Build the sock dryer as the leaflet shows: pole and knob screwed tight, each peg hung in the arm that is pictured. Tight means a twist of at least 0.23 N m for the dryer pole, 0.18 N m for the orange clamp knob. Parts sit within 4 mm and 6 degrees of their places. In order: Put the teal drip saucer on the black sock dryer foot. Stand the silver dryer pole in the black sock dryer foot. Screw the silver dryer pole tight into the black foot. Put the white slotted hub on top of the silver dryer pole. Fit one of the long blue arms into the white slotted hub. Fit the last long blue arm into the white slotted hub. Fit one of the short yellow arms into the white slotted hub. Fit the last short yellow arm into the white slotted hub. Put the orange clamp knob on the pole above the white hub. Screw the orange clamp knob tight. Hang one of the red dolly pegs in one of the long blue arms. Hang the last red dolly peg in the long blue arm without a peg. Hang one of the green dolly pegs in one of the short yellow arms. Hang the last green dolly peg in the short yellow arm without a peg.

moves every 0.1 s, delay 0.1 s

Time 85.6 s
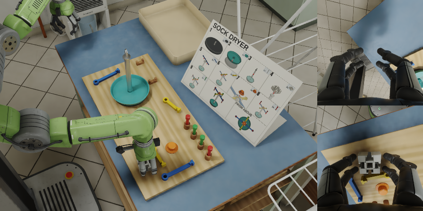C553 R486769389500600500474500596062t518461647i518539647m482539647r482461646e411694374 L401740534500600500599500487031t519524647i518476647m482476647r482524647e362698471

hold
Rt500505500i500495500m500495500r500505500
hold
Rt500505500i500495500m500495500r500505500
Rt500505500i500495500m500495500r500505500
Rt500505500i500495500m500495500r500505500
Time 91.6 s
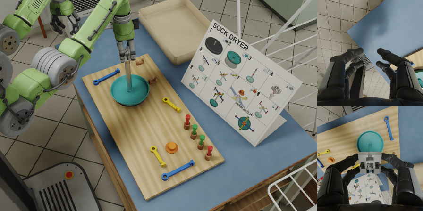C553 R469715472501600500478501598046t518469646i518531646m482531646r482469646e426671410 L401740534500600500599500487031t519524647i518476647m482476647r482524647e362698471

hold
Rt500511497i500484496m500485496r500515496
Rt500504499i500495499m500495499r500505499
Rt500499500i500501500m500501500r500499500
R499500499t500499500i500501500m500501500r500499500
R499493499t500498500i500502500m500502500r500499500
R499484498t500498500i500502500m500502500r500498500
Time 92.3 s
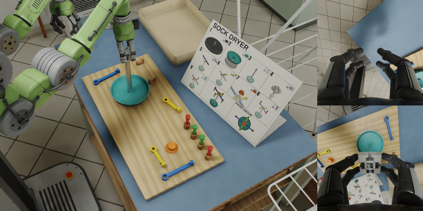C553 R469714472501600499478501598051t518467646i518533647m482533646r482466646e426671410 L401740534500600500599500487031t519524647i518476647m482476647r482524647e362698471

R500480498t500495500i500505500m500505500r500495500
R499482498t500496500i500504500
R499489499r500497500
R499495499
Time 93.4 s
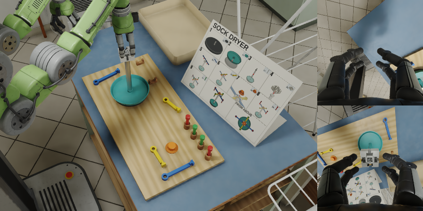C553 R469708472501600500478501598060t518462646i518538646m482538646r482462646e427667410 L401740534500600500599500487031t519524647i518476647m482476647r482524647e362698471

R499499498
hold
hold
R503493488500499500500t500505500i500494500m500494500r500505500
R507488476500498500500t500511500i500489500m500489500r500511500
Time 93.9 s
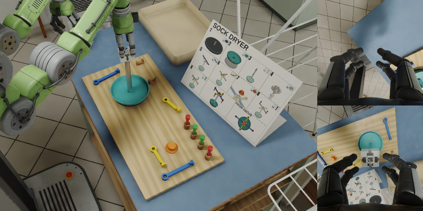C553 R469707471501600499478501598059t518462646i518538646m482538646r482462646e427667410 L401740534500600500599500487031t519524647i518476647m482476647r482524647e362698471

R514494463500497500500t500512500i500488500m500488500r500512500
R520506453t500512500i500488500m500488500r500512500e501510475
R526519448500498501500t500501500i500498500m500498500r500502500e503521475 Le501501501
R529529448500497501500t500506499i500491498m500492498r500508498
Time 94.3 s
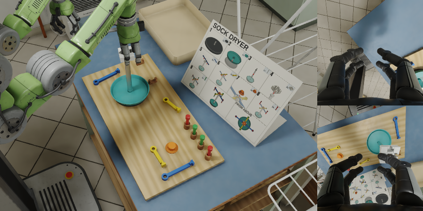C553 R477708453501600500475500597032t518476647i518524647m482524646r482476646e426670399 L401740534500600500599500487031t519524647i518476647m482476647r482524647e362699471

R530534450500496500500t500504500i500496500m500497500r500504500
R530535450499496500500i500496500m500496500
R530534450499496500500t500501500i500499500r500501500e503513481
R530534450500495500500t500506498i500490497m500490497r500510497
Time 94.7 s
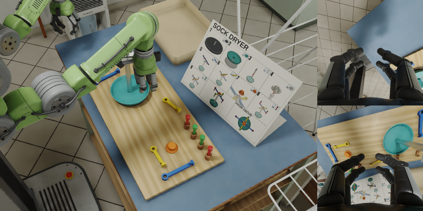C553 R490723432499600500469500595024t518480646i518520646m482521646r482479646e428678390 L401740534500600500599500487031t519524647i518476647m482476647r482524647e362698471

R529534449500495499500t500501500i500499500m500499500r500501500
R529533449500495499500t500504499i500494499m500495499r500506499
R529533449499494499500t500497501i500504502m500504502r500496502
R528534449499494499500
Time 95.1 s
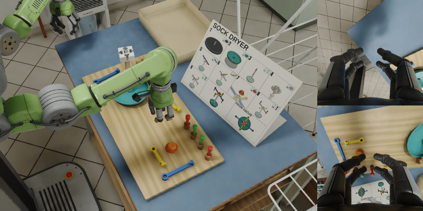C553 R502737411499600501461499592016t518483646i518515645m482516645r482484645e431683384 L401740534500600500599500487031t519524647i518476647m482476647r482524647e362698471

R526536449500495499500
R524536450500495499500
R522538454500496499500i500501500
R519538460499497498500
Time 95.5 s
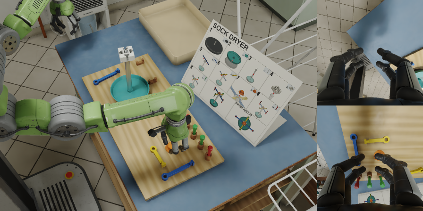C553 R513753391498600501455499589022t518481646i518519647m482519647r482481647e437688378 L401740534500600500599500487031t519524647i518476647m482476647r482524647e362698471

R512532473499498498500
R506524486
R501513495500499499500
R499504499
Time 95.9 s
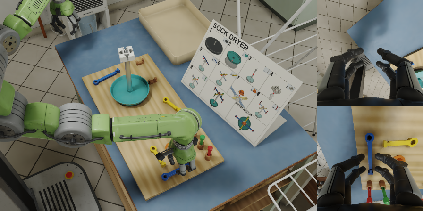C553 R516763383499600500453499588023t518480646i518519647m482520647r482481647e440690376 L401740534500600500599500487031t519524647i518476647m482476647r482524647e362698471

hold
hold
hold
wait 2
R499500501
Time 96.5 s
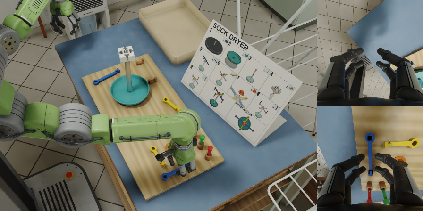C553 R516763383500600500453500588023t518480646i518519647m482520647r482481647e440691376 L401740534500600500599500487031t519524647i518476647m482476647r482524647e362698471

hold
R499499500
hold
hold
R499506499
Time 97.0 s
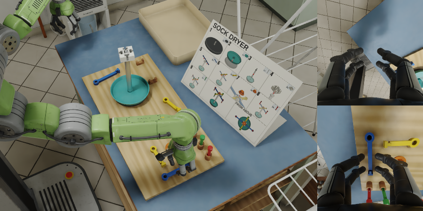C553 R516763384500600500453500588023t518480646i518519647m482520647r482481647e440691376 L401740534500600500599500487031t519524647i518476647m482476647r482524647e362698471

R499513499
R499516500
R499513500
R499507500
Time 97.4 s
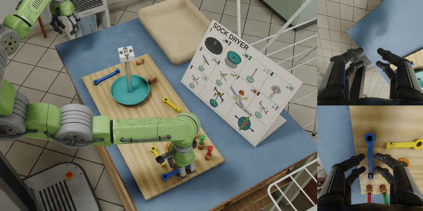C553 R516768384499600500453499588023t518480646i518519647m482520647r482481647e441692376 L401740534500600500599500487031t519524647i518476647m482476647r482524647e362698471

hold
hold
hold
Rt500504500i500495500m500495500r500505500
hold
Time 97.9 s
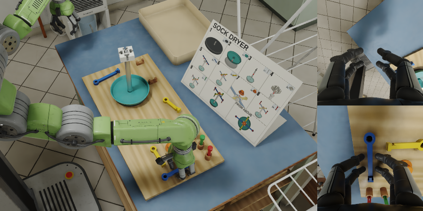C553 R516770384500600500453500588023t518480646i518519647m482520647r482481647e441692376 L401740534500600500599500487031t519524647i518476647m482476647r482524647e362698471

Rt500504500i500495500m500495500r500505500
Rt500504500i500495500m500495500r500505500
Rt500504500i500495500m500495500r500505500
Rt500504500i500495500m500495500r500505500
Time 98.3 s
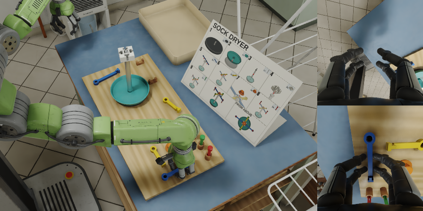C553 R516770384500600500453500588013t518485646i518514647m482514647r482486647e441692376 L401740534500600500599500487031t519524647i518476647m482476647r482524647e362698471

Rt500501500i500498499m500498499r500502499
Rt500504498i500493497m500493497r500507497
Rt500507496i500488494m500488494r500512494
Rt500509496i500486494m500486494r500514494
hold
Rt500508497i500488495
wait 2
R499487499
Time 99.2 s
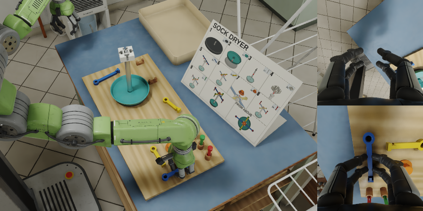C553 R516770384500600500453500588007t518488646i518511646m482511646r482488646e441692376 L401740534500600500599500487031t519524647i518476647m482476647r482524647e362698471

R498474501
R494466508499497500500
R488465518499492500500
R482464532500485500500
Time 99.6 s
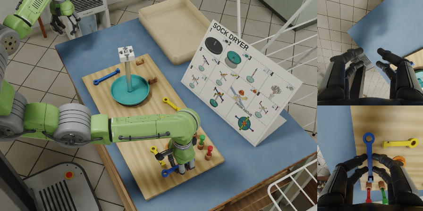C553 R516761385500600500452500587007t518488646i518511646m482511646r482488646e439691376 L401740534500600500599500487031t519524647i518476647m482476647r482524647e362698471

R477466543500477500500
R478466550500467500500e489484514
R481467551500460500500
R481465550500460500500
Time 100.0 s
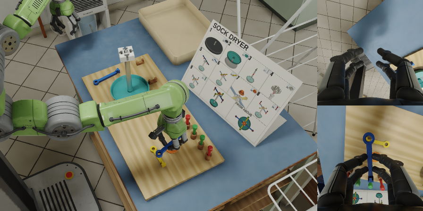C553 R508747401501600500427501568007t518488646i518511646m482511646r482488646e432686381 L401740534500600500599500487031t519524647i518476647m482476647r482524647e362698471

R477464548500464501500
R474462545501470501500
R470462543501476500500
R468462541500480500500e492489513
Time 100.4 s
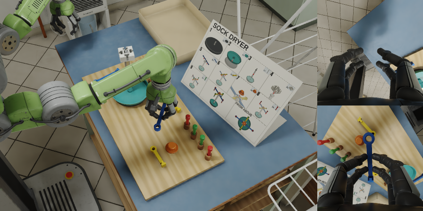C553 R498730423502600501402502519007t518488646i518511646m482511646r482488646e428678388 L401740534500600500599500487031t519524647i518476647m482476647r482524647e362698471

R467463541500483501500e495492515
R466464542500485501500e496493516
R466465541500486501500e496490517
R467470539500487500500
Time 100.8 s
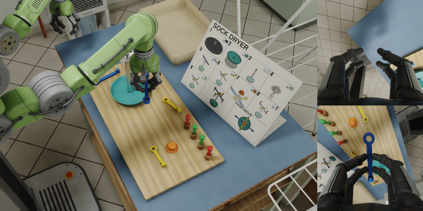C553 R486717438502600501400502497007t518488646i518511646m482511646r482488646e426675392 L401740534500600500599500487031t519524647i518476647m482476647r482524647e362698471

R470476535501489500500
R477487525501492501500
R485496514500495501500
R493501506
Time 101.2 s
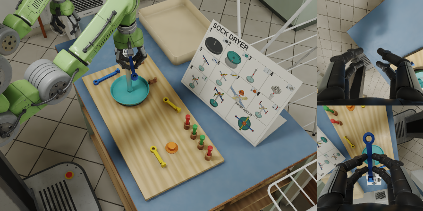C553 R474707453502600501402503482007t518488646i518511646m482511646r482488646e424671398 L401740534500600500599500487031t519524647i518476647m482476647r482524647e362698471

R497501501
hold
hold
R499500499
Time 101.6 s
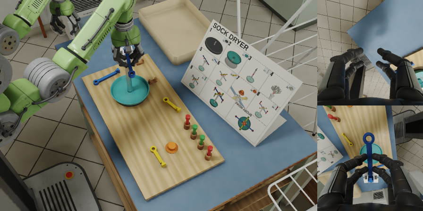C553 R472708455502600501402502480007t518488646i518511646m482511646r482488646e424671399 L401740534500600500599500487031t519524647i518476647m482476647r482524647e362698471

hold
R500500499
R501502498500499501500
R501505497500499502500
R500506498
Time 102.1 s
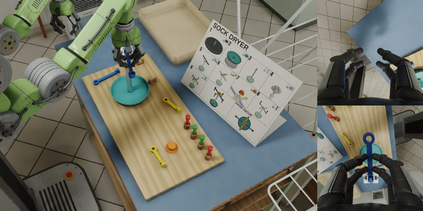C553 R473709455500600501402501479007t518488646i518511646m482511646r482488646e424671399 L401740534500600500599500487031t519524647i518476647m482476647r482524647e362698471

R500505499
R500504499
R499505498
R499505498
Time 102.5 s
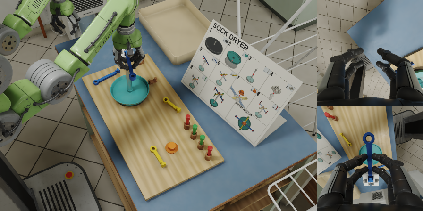C553 R473712455500600501402500479007t518488646i518511646m482511646r482488646e424673399 L401740534500600500599500487031t519524647i518476647m482476647r482524647e362698471

R499505499
R499506499
R499506499
R500505499
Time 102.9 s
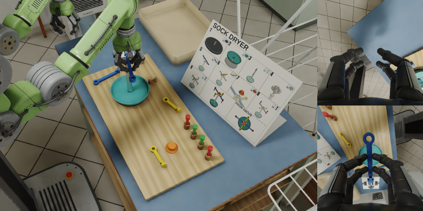C553 R473714455500600501402500479007t518488646i518511646m482511646r482488646e424674399 L401740534500600500599500487031t519524647i518476647m482476647r482524647e362698471

R500504499
R499502498
hold
hold
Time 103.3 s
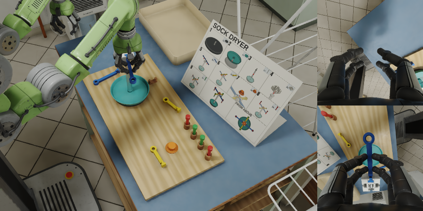C553 R473715455500600501402500479007t518488646i518511646m482511646r482488646e424675399 L401740534500600500599500487031t519524647i518476647m482476647r482524647e362698471

hold
R500500499499500500500
Rt500506497i500491496m500491496r500510496
Rt500502499i500497499m500497499r500503499
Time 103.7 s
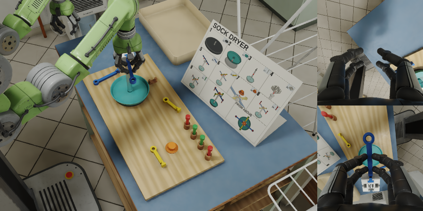C553 R473715455500600500402500479007t518488646i518511646m482511646r482488646e424675399 L401740534500600500599500487031t519524647i518476647m482476647r482524647e362698471

Rt500499500i500501500m500501500r500499500
Rt500499500i500501500m500501500r500499500
R499497499t500498500i500502500m500502500r500498500
R499488499t500498500i500502500m500502500r500498500
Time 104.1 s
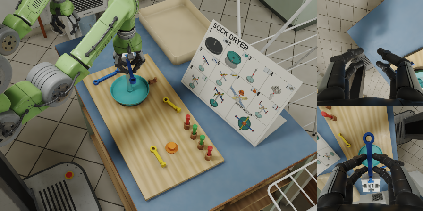C553 R473715455500600500402500479011t518486646i518513647m482513646r482487647e424675399 L401740534500600500599500487031t519524647i518476647m482476647r482524647e362698471

R499478500500499500500t500495500i500506500m500505500r500494500
R496474507500496500500t500496500m500505500
R492477517500491500500
R485483532500481500500
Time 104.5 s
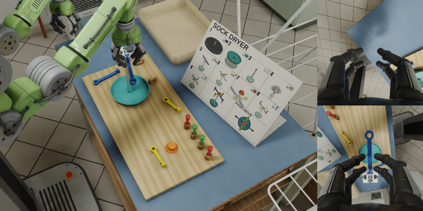C553 R471706458500600500404500473021t518481646i518518647m482518646r482481647e425668402 L401740534500600500599500487031t519524647i518476647m482476647r482524647e362698471

R479488546500472500500i500501500
R475497554500466500500
R473505555501462499500
R472517549501458500500
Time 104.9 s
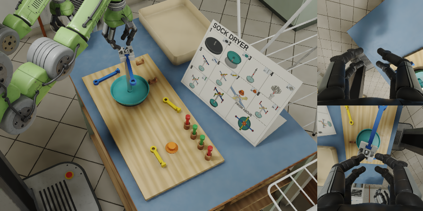C553 R462705479500600499426499433022t518481646i518519647m482519646r482481647e425663415 L401740534500600500599500487031t519524647i518476647m482476647r482524647e362698471

R472528541501454500500
R474542528502452500500
R478553516502451500500
R482560506502451500500
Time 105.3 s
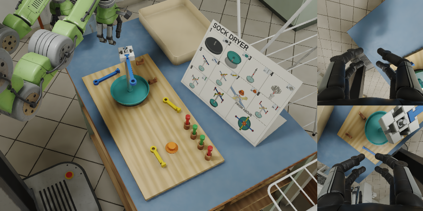C553 R453717492500600499475499403022t518481646i518519647m482519646r482481647e423666422 L401740535500600500599500487031t519524647i518476647m482476647r482524647e362698471

R486563503502452500500
R490564503501456500500
R493563505501462500500
R495558505502474500500
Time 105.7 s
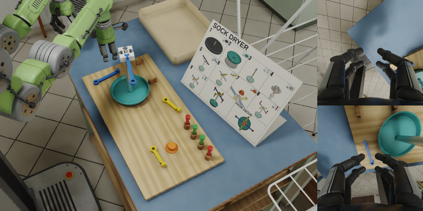C553 R448743495500600498540498408022t518481646i518519647m482519646r482481647e420675423 L401740534500600500599500487031t519524647i518476647m482476647r482524647e362698471

R497550502502485500500
R499536500502493500500
R500523498
R500511498
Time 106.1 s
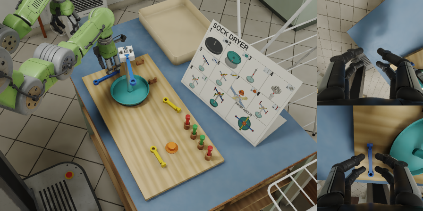C553 R447762496500600499557499418022t518481646i518519647m482519646r482481647e421681426 L401740534500600500599500487031t519524647i518476647m482476647r482524647e362698471

hold
hold
hold
hold
hold
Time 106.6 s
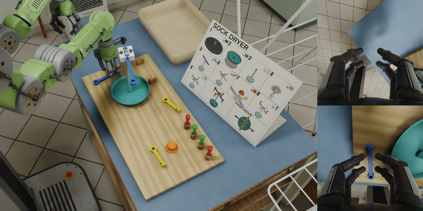C553 R447763496500600500557500418022t518481646i518519647m482519646r482481647e420682426 L401740534500600500599500487031t519524647i518476647m482476647r482524647e362698471

R500499497
hold
hold
hold
R499507499
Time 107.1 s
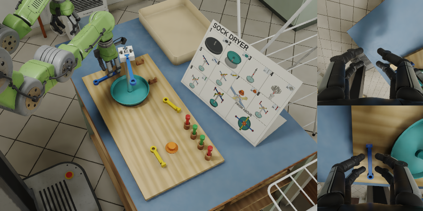C553 R447763496500600500557500418022t518481646i518519647m482519646r482481647e420682425 L401740534500600500599500487031t519524647i518476647m482476647r482524647e362698471

R499514500499499500500
R499516499
R500513500
R499509498
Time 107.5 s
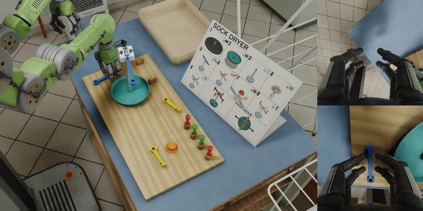C553 R447769496500600499558499418022t518481646i518519647m482519646r482481647e421683428 L401740534500600500599500487031t519524647i518476647m482476647r482524647e362698471

hold
R499499498501500500500
hold
hold
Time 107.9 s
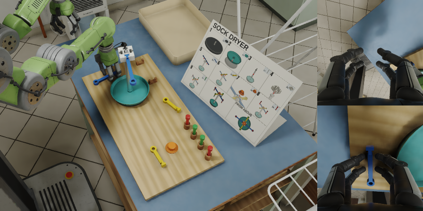C553 R446770496500600500558500418022t518481646i518519647m482519646r482481646e421683427 L401740534500600500599500487031t519524647i518476647m482476647r482524647e362698471

Rt500502500i500497500m500498500r500502500
Rt500504500i500495500m500495500r500505500
Ri500495500
Rt500504500i500495500m500495500r500505500
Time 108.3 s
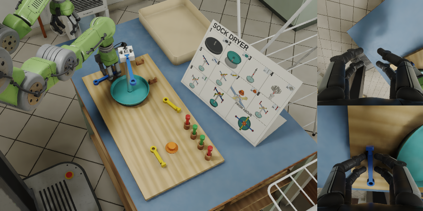C553 R447770496500600500558500418017t518484646i518516647m482516647r482483647e421683427 L401740534500600500599500487031t519524647i518476647m482476647r482524647e362698471

Rt500504500i500495500m500495500r500505500
Ri500495500m500495500r500505500
Ri500498500m500495500r500502500
Rt500502499i500495498m500496498r500505498
Rt500506498i500490496m500491496r500510496
Rt500509496i500486493m500487493r500514493
